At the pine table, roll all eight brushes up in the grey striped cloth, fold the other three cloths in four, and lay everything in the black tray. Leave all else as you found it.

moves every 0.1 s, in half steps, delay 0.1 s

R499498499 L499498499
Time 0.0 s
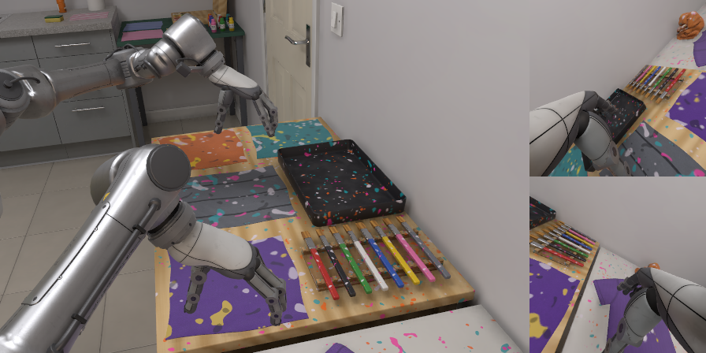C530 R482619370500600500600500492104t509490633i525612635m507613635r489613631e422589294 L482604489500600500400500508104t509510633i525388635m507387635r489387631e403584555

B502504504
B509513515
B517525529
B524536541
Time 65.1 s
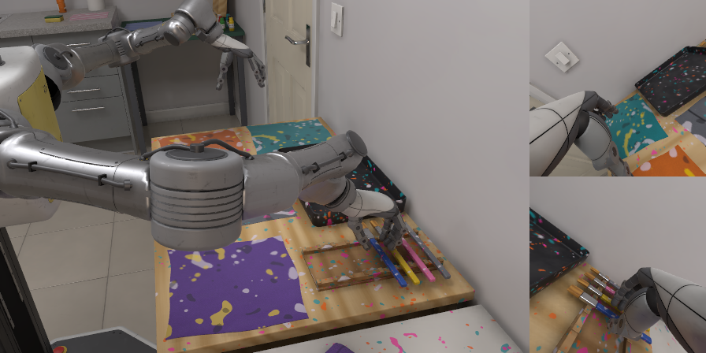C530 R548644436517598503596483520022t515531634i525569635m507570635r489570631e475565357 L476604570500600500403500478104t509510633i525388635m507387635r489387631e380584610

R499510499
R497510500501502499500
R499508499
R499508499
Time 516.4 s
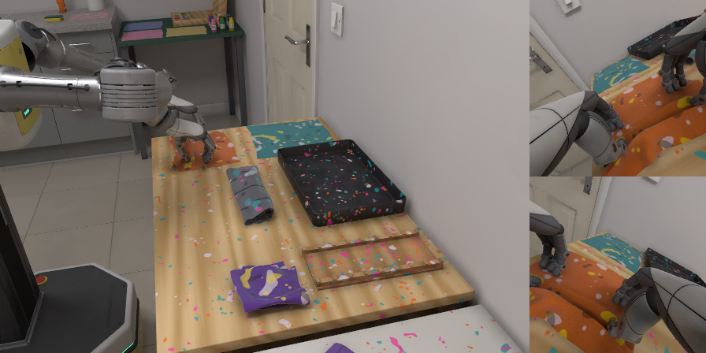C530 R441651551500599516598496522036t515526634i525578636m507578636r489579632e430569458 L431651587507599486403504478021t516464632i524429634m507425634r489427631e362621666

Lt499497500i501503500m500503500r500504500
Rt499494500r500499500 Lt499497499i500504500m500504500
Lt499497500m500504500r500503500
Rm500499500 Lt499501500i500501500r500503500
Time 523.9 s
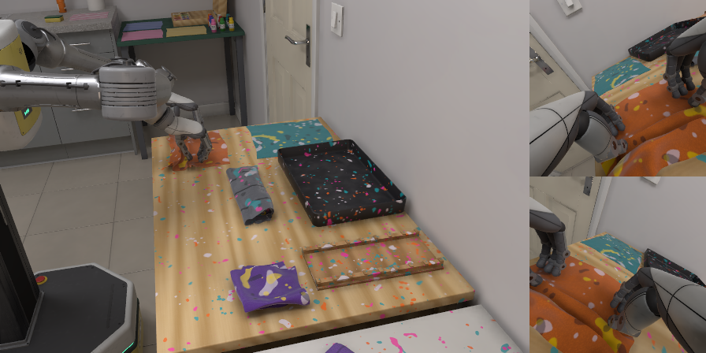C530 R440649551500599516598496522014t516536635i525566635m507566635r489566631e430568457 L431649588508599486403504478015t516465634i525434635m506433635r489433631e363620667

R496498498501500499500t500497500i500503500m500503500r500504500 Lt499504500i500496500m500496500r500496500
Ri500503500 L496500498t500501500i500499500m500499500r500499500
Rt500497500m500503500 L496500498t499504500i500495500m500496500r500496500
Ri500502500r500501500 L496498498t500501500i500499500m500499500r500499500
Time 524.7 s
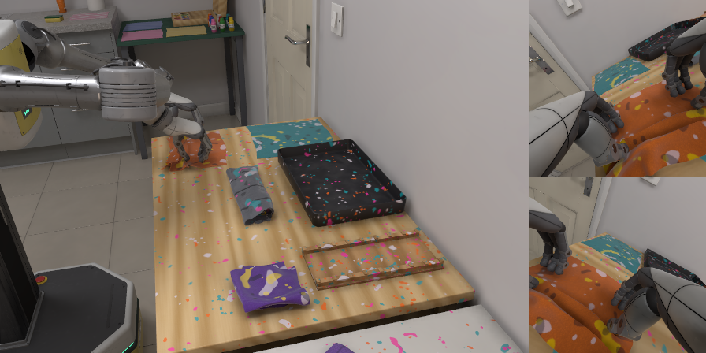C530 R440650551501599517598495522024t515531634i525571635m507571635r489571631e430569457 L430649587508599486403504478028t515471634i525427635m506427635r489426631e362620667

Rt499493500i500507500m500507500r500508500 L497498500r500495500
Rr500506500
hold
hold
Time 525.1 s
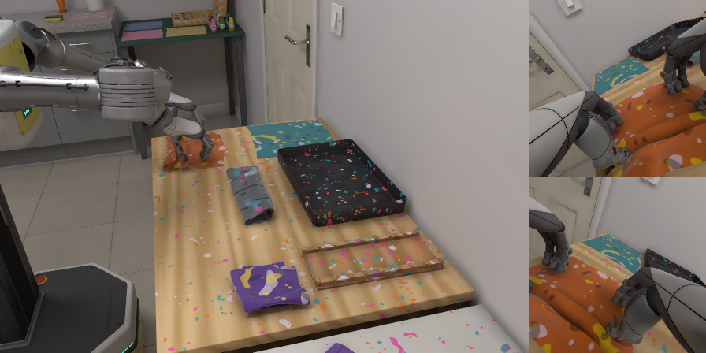C530 R440650551501599517598495522037t514525634i525577635m507578635r489579632e430569457 L430649587508599486403504478039t514477634i525422635m506422635r489421631e362620667

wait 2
R497500500 L499502499
R497504500 L499504499
R499506499 L497506500
R499508499 L497508500
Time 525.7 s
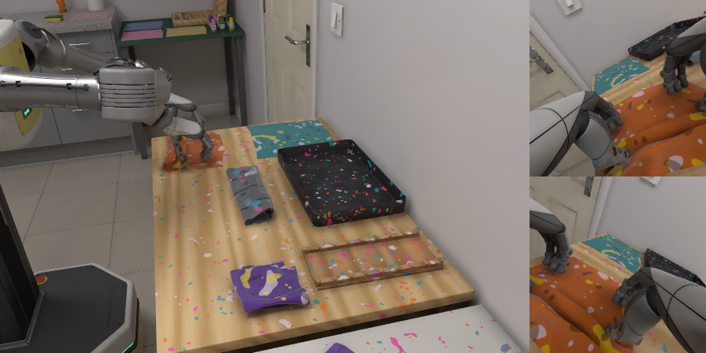C530 R440650551501599517598495522039t514524634i525578636m507578635r489579632e430569457 L430650587508599486403504478039t514477634i525422635m506422635r489421631e362621667

L499506499
Rt500499500
hold
hold
hold
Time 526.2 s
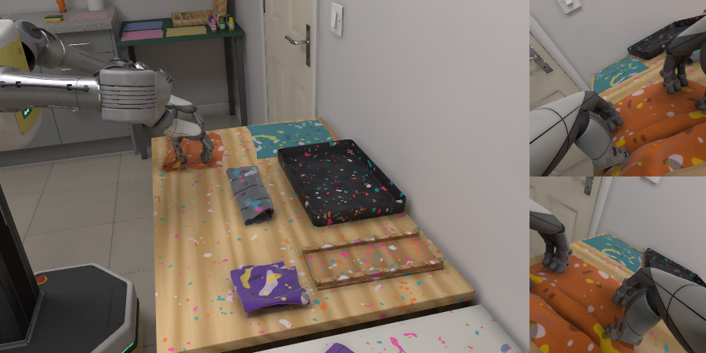C530 R440651551501599517598496522039t514524634i525578636m507578635r489579632e430570457 L430651587507599486402504478039t514477634i525422635m506422635r489421631e362621667

R497502500t500498500
L499502499
R497504500
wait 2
Rt500498500 Lt500500501
R499504499t500497500 L499504499
hold
L499504499
Rt499496501i500501500m500501500r500501500 L500502500
R500504500t499495501i500502500m500503500r500502500 Lt500503500i500498501m500498501r500498500
Ri500501500m500502500r500501500 L501502499t500501500i500500501m500500501r500500501
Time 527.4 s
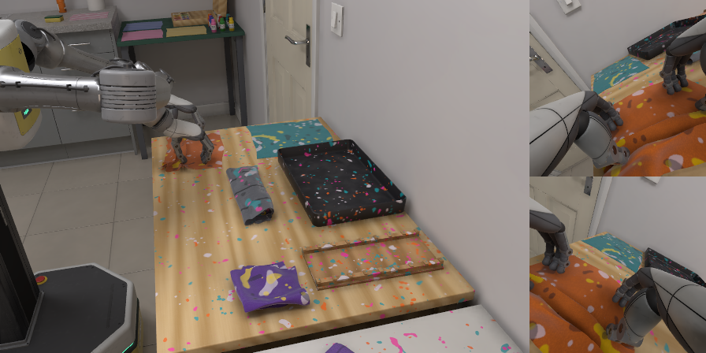C530 R440651551501599517598496522040t514523634i525579636m507579635r488580632e430570457 L430651587507599486402504478039t514477635i525422635m506422635r489421631e362621667

R500506500t499493501i500503500m500503500r500503500 L503504500t499504499i500497500m500497500r500497500
R503504500t499495501i500501500m499500500r500501500 L503502500t500501500i500501500m500500499r500501500
R503504500t499491500i500504500m500503500r500504500 L503502500t499504500i500497500m500497500r500497500
R503504500t499494500i499500500m500499500r500499500 L504502502t500502500i500499500m500499500r500499500
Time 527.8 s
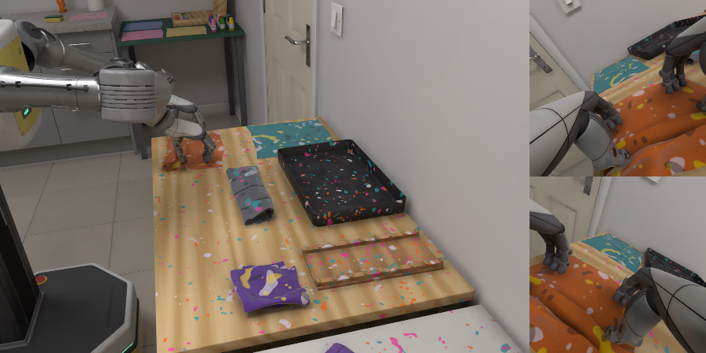C530 R441651551500599517598496521046t513519634i525581636m506582635r488582632e430570457 L431651587507599486403504478044t513480634i525420636m506420635r489419631e362621666

Rt499492500i500503500m500503500r500503500 L504504502t499505500i500495500m500496501r500496500
R501504499t499494500i500501500m500501500r500501500 L503504500t500502500i500499500m500498500r500499500
R503504500t499491500i500504500m500505500r500505500 L503502500t499504500i500497500m500497500r500497500
R503504500t499494500i500501500m500501500r500501500 L503502500t500502500i500499500r500499500
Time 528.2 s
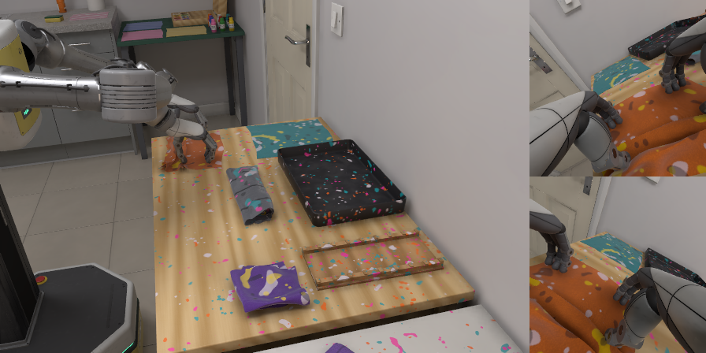C530 R441651551500599517598496522052t513516634i525583636m506584635r488584632e430570457 L432651588507599486403504478051t513484634i525417636m507417635r489417631e362621666

R503504500t499492500i500504500m500504500r500504500 L503504500t499505500i500496500m500496500r500496500
R501504499t499494500i500501500m500501500r500501500 L501504501t500502500i500498500m500498500r500498500
R501504499t499491500i500504500m500504500r500504500 L501504501t499505500i500496500m500496500r500496500
R501504499t498490500i500506500m500505500r500505500 L504504502t499508499i500494500m500494500r500494500
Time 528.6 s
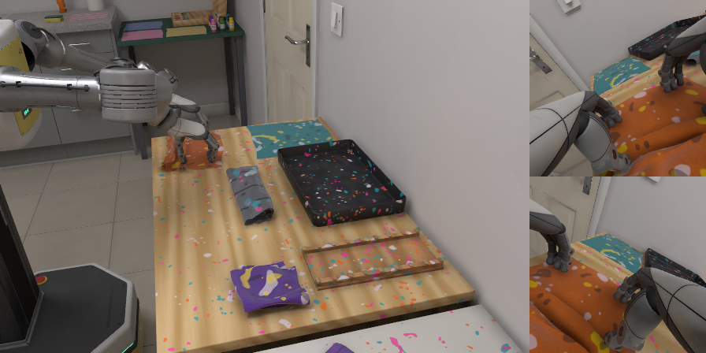C530 R442651552500599517598496522059t512512634i525587636m506587635r488588632e430570458 L433651588507599485403504478057t512487634i525414636m507414635r489413631e363621666

R501504499t498490500m500505500 Lt499508499
Rt499492499i500503500
R499506499500500497500t499495499 Lt499505500
Rt500497499
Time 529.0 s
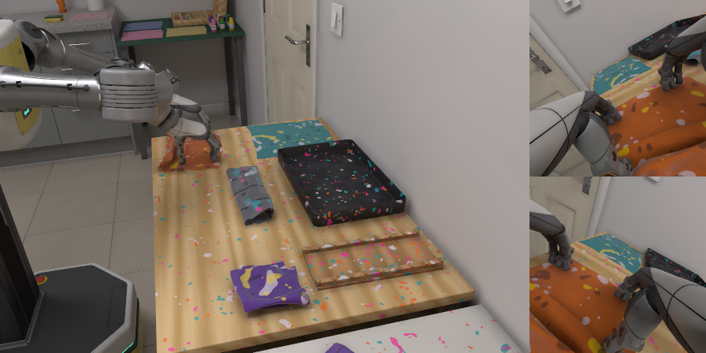C530 R443651552500599517598496521071t511505634i525592636m506592635r488592632e430569457 L434651588507599486403504478068t512492633i525408636m507408635r489408631e363621666

R496504498t500499500 Lt500503501
Rt500500501 Lt500501501
Rt500501501
R499500499t500501501 L497498500t500500501
R499492499t500498500 L499492499t500502500
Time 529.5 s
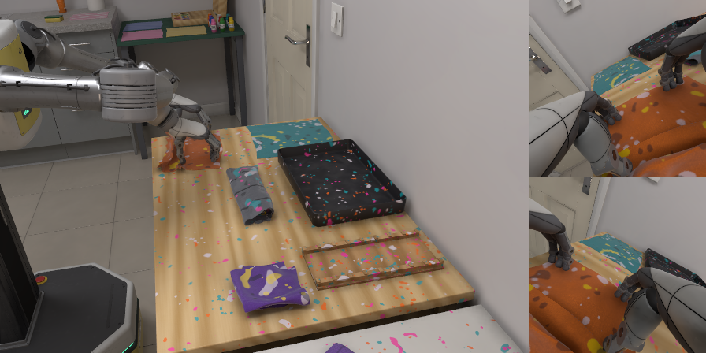C530 R443651552500599517598496521070t511506634i525592636m506592635r488592632e430569457 L433651588507599486402504478069t511493634i525408636m507408635r489408631e363621666

R500486500t500503500 L500484500t500497500
R500480500i500499500m500499500 L500478500t500495500i499503500m500501500r500503500
R501482499t501504500i500498500m500498500r500498500 L504482502501502499500t500500499i500501500m500502500r500502500
R504490499500502500500t501504500i500497500 L511492500500504500500t500499500i500502500m500503500r500502500
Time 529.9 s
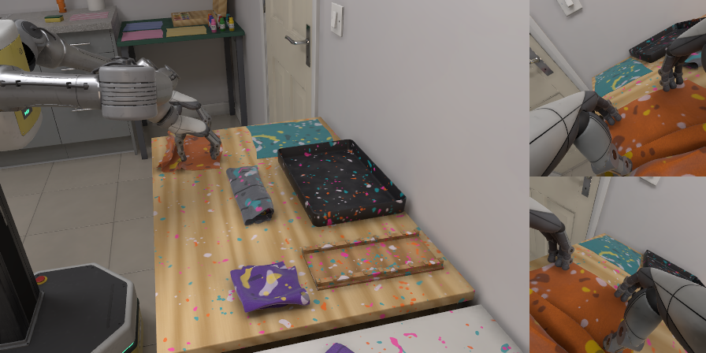C530 R443648552501599517598495521068t512508634i525592636m506592635r488592632e430568457 L434648588508599486402504478066t512491634i525410636m507408635r489409631e364620666

R510498499499506501500t501504500i500496500m500496500r500496500 L521498499500506500500t501497500i500502500m500504500r500502500
R513500496499508501500t501504500 L530498499500508500500t501495500i500503500
R513500496500510500500t501504500i500497500m500496500r500496500 L533498499499510501500t501495500i500504500m500504500r500504500
R511500495501510501500t501504500i500497500 L533498499499510501500t501496500
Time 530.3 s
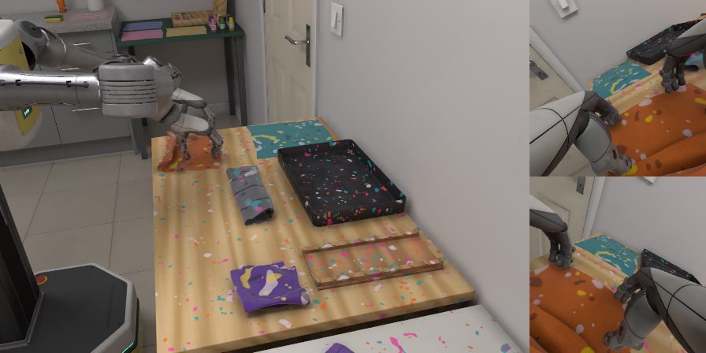C530 R446648551501599516598496517059t512512634i525588636m506588635r488589632e430567458 L439648588506599486401504483059t512488634i525412636m507412635r489411631e365618666

R510500496500508503500t501504500i500496500m500496500r500496500 L527498499500508500500t501495500i500504500m500504500r500504500
R507498496499506501500t500501500i500499500m500499500 L520500500500506500500t500499500i500501500m500501500
R504502499t500506500i500496500m500498500 L511504500t500493499i500505499m500503499
R500508500t500501500i500499500 L503508500t500499500i500501500m500501500
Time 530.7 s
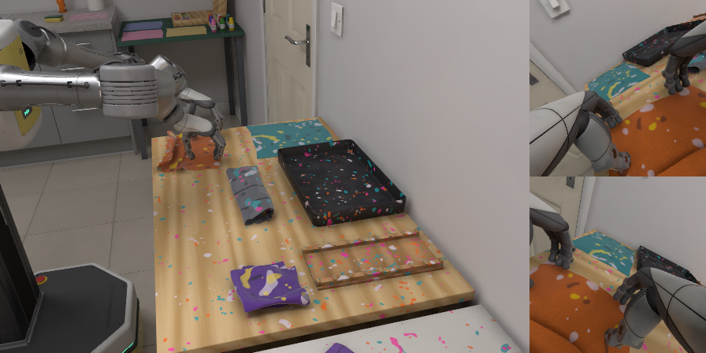C530 R448648550501599516599497512053t513516634i525584636m506585635r488584632e430568458 L445648588504599485401503489052t513484634i525416636m507416635r489415631e367616666

R499514499t500503500i500498500 L499514499t500497500i500502500m500501500
R499514499t500499500i500501500 L499514499t500501500i500498500
R499510499 L499510499i500499500
Lt500501500
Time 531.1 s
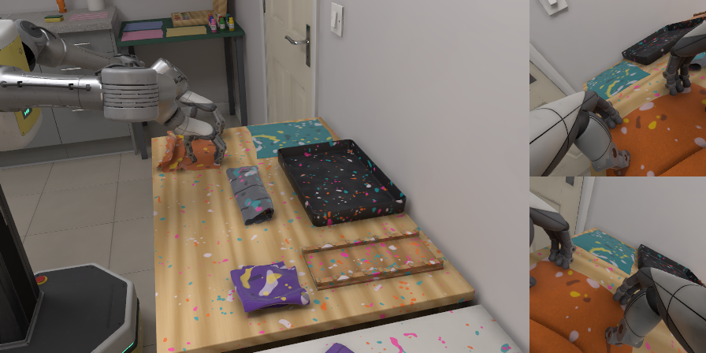C530 R448651551501599516599497512049t513518634i525583636m506584635r488584632e430569458 L445651588504599485401503489048t513481634i525417635m507417635r489416631e367617666

hold
Lm500499500
hold
R497502500 L497500500
R497504500 L499502499
L499502499
L499504499
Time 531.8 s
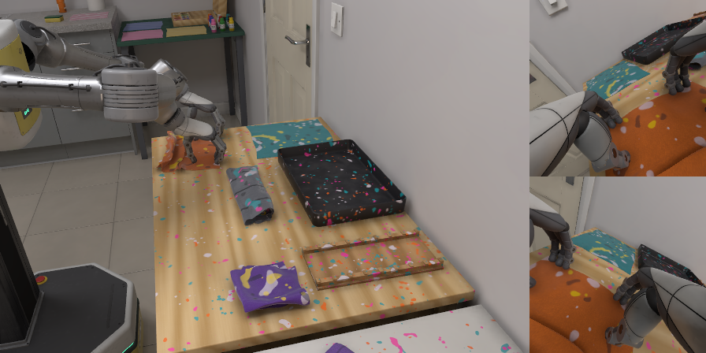C530 R448651551501599516599497512049t513518634i525584636m506584635r488584632e430570459 L445651588505599485401503489049t513482634i525416635m507416635r489416631e367618665

hold
R499506499
Lm500500501
Lt500501501
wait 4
Lm500499500
R497504500501500501500m500500501
R497504500500500503500 L499506499500500503500
hold
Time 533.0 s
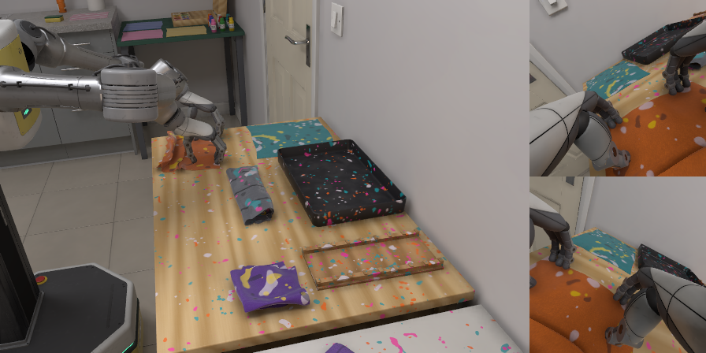C530 R448651551501599516599497512050t513518634i525584636m506584635r488584632e430570458 L445651588505599485401503489049t513482634i525416635m507416635r489416631e367618665

R499506501500502503500 L499504499500500503500
hold
R499504499501500504500 L500504500499500501500
Rt500502500i500498500m500499501r500498500 L497504500t500499500i500502500m500501501r500502500
